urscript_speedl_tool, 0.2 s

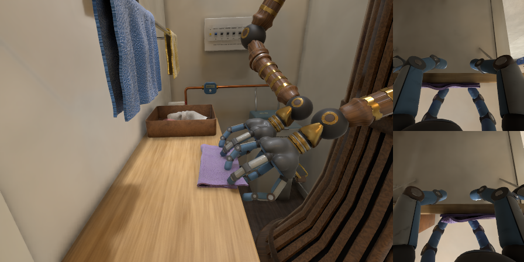R 110 350 643, -80 60 1, -44 -57 -70, 77, tips 0 -48 179, 48 0 179, -1 49 179, -48 1 179. L 112 350 486, -80 60 1, 41 56 -71, 77, tips 0 48 179, 48 0 179, -1 -49 179, -49 -1 179. Base. Camera 1202, -1 36 93, 100 3 0

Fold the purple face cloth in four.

speedl(in_tool([0.007, -0.009, -0.018, -0.02, -0.01, 0.00]), a=5) # right
rq_move(158) # right
set_thumb([0.000, 0.005, 0.000]) # right
set_index([-0.006, -0.001, 0.000]) # right
set_middle([0.000, 0.000, 0.000]) # right
set_ring([0.000, 0.000, 0.000]) # right
speedl(in_tool([0.005, 0.009, -0.009, 0.00, 0.00, 0.00]), a=5) # left
rq_move(156) # left
set_thumb([0.000, 0.000, 0.000]) # left
set_index([-0.006, 0.000, 0.000]) # left
set_middle([0.000, 0.000, 0.000]) # left
set_ring([0.006, 0.002, -0.004]) # left
set_base([0.000, 0.000, 0.00])
